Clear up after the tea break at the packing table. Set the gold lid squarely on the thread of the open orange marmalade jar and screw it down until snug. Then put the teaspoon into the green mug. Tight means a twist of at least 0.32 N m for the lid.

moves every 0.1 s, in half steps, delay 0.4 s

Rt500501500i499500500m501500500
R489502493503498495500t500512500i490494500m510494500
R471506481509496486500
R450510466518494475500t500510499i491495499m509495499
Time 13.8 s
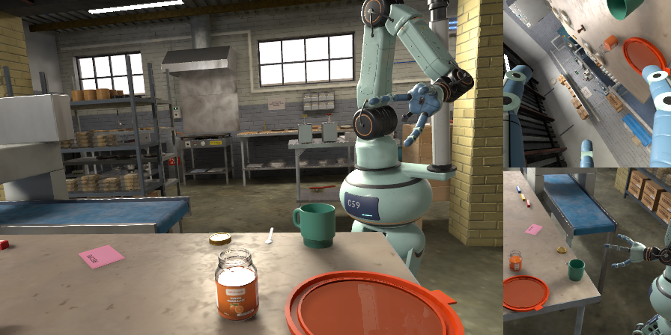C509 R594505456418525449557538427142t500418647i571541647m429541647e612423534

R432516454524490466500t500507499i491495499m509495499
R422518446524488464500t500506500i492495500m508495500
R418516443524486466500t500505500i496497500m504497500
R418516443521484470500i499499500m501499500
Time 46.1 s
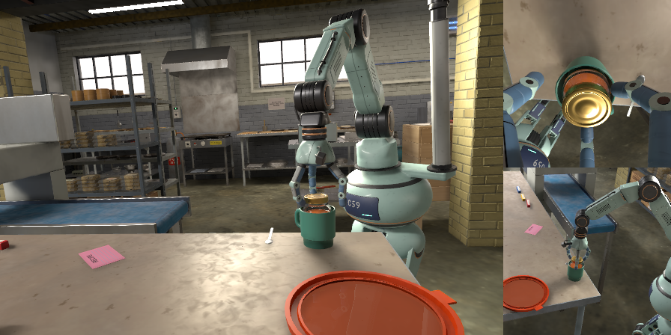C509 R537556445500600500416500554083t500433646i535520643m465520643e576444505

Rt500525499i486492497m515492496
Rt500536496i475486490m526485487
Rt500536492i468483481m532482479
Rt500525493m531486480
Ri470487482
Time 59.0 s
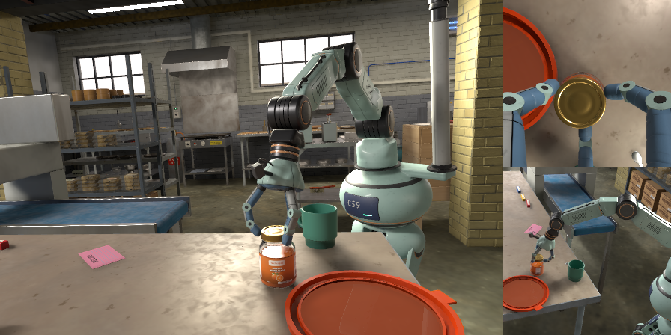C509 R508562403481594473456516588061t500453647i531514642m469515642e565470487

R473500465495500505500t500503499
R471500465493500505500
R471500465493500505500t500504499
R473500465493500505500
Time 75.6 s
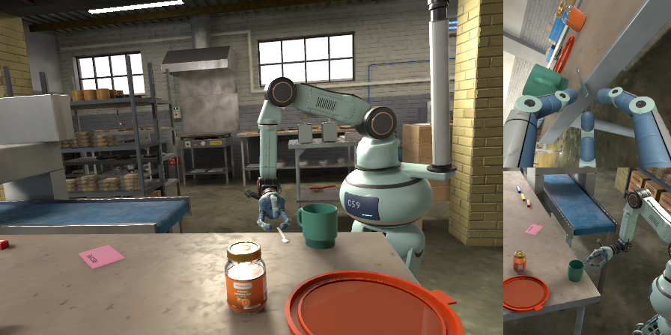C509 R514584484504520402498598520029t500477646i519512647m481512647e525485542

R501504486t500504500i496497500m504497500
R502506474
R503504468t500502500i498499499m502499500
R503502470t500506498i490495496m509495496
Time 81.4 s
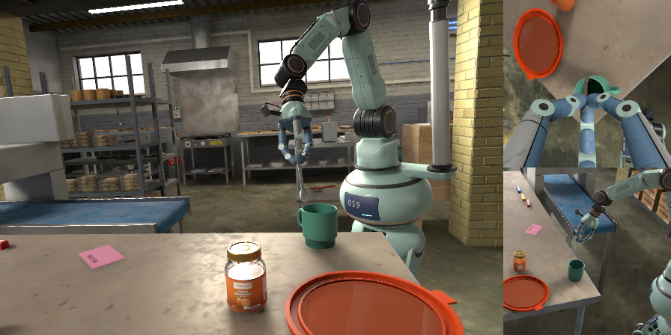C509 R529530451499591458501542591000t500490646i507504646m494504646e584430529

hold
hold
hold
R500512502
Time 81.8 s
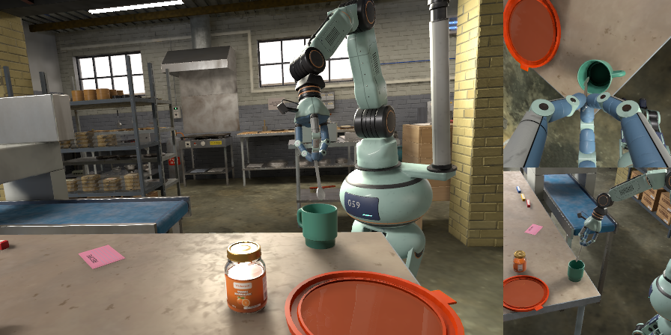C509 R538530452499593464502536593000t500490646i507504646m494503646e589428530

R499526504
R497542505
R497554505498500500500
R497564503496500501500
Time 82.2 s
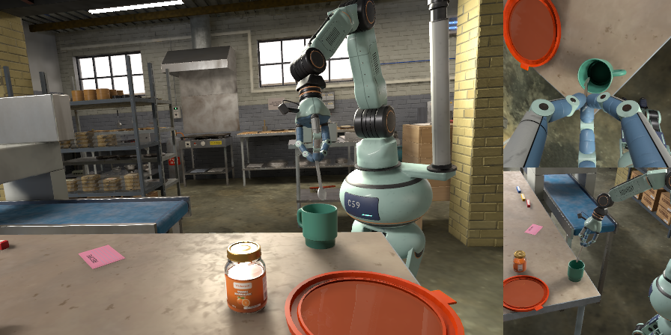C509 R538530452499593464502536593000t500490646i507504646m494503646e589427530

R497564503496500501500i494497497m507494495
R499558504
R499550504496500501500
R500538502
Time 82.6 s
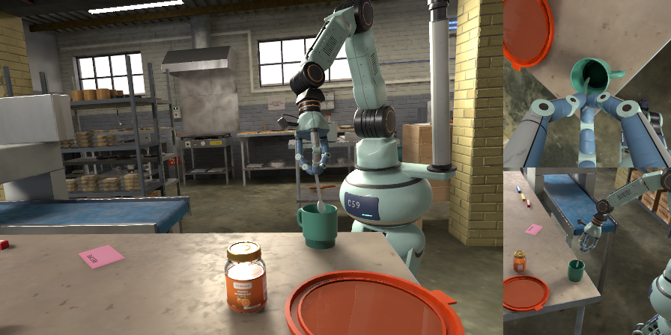C509 R538540453500593463502537593000t500490646i507504646m494503646e586429528

R500526502
R500520500
R500518500498500500500
R500510500
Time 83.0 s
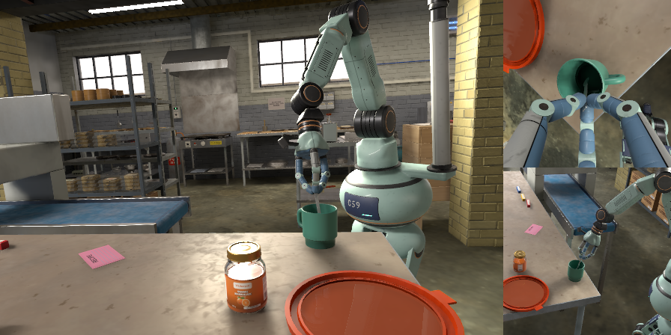C509 R538553453499592460502540592000t500490646i507504646m494503646e581432523

hold
hold
Rt500503499i497498499m504497498
Rt500499500i499500500m501500500
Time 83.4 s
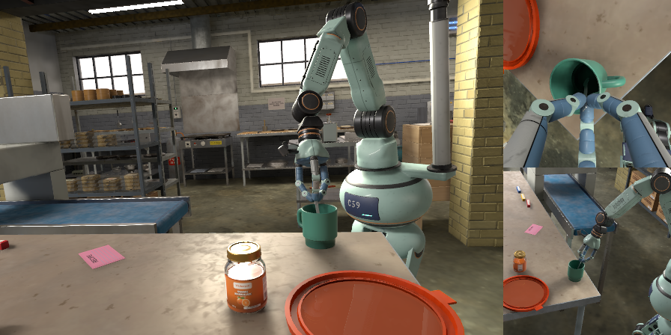C509 R538557453499591459502541591000t500490646i507504646m494503646e578434521

Rt500498500i502501500m498501500
Rt500496500i504502500m496502500
Rt500492500i508505500m492505500
Rm492505500
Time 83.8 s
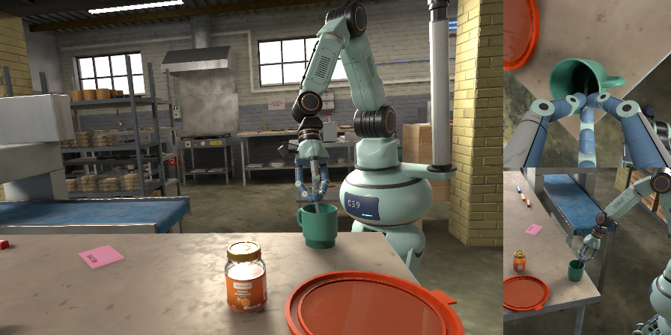C509 R538557453499591459502541591001t500490647i507504646m494503646e578434521

Rt500496500i506503501
hold
hold
Ri501501500
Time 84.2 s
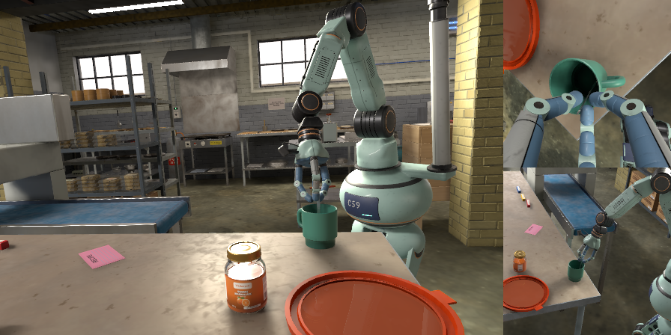C509 R538557453499591459502541591013t500483647i512507646m489507646e578434521

R500494500
R502482502
R501464506
R500448510
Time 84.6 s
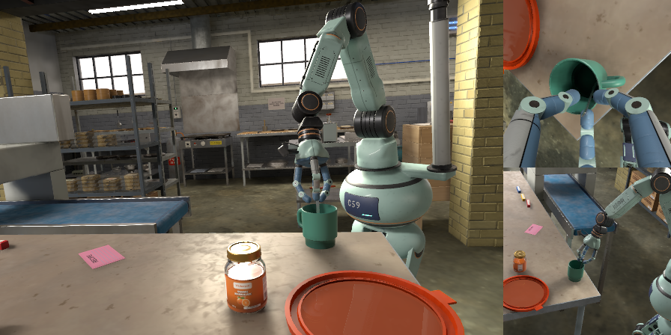C509 R538557453499591459502541591021t500481647i516509647m484509646e578434521

R499436512
R501428513
R501428513
R501430513
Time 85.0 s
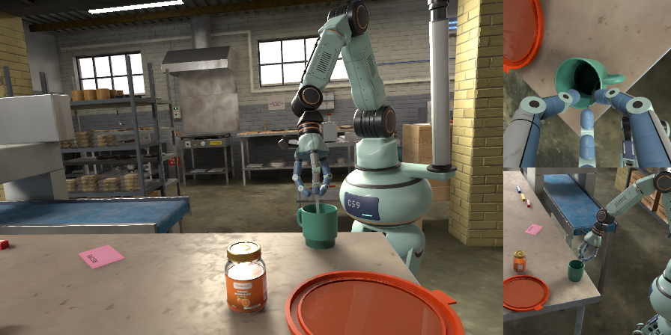C509 R538549454499591459502541591022t500481647i516509647m484509646e582431525

R500442510
R501458506
R500476502
hold
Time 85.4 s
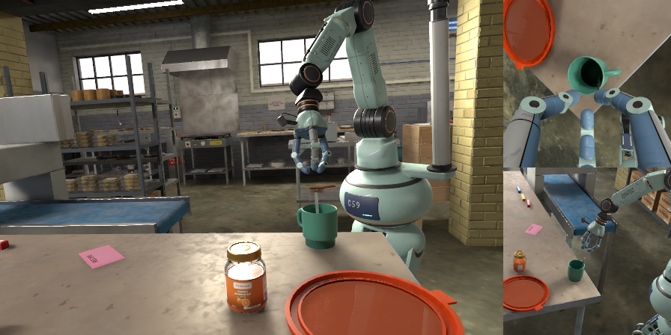C509 R538536457499591459502541591022t500481647i516510647m484509646e588428531

hold
hold
R500500500
hold
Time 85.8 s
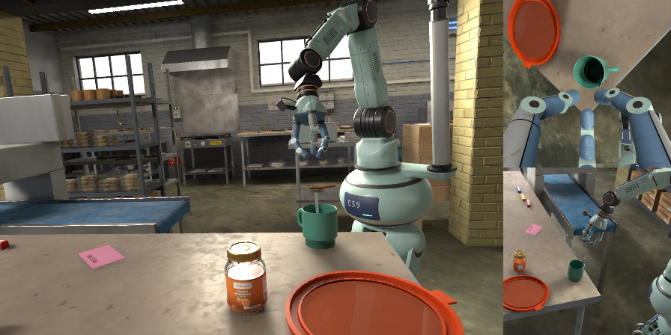C509 R538528458499591459502541591022t500481647i516510647m484509646e592425536

hold
hold
hold
hold
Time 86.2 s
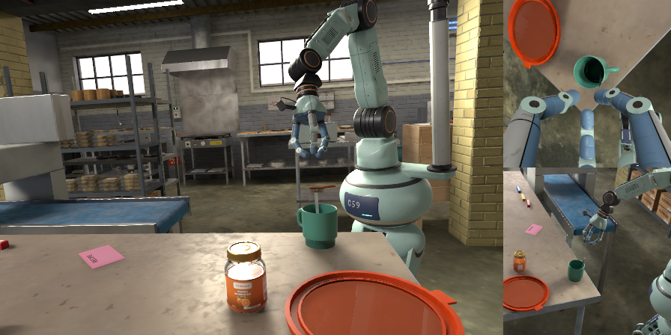C509 R538528458499591459502541591022t500481647i516510647m484509646e592425535

hold
hold
hold
hold
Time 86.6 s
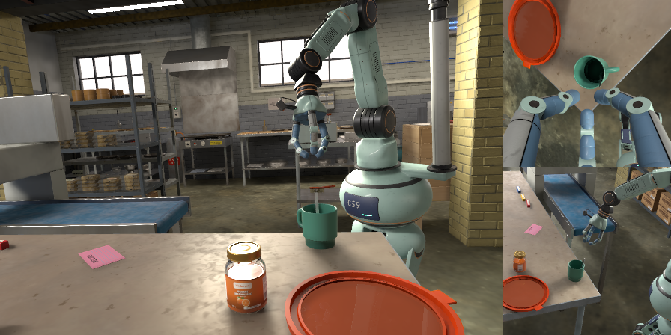C509 R538528458499591459502541591022t500481647i516510647m484509646e592425535

done
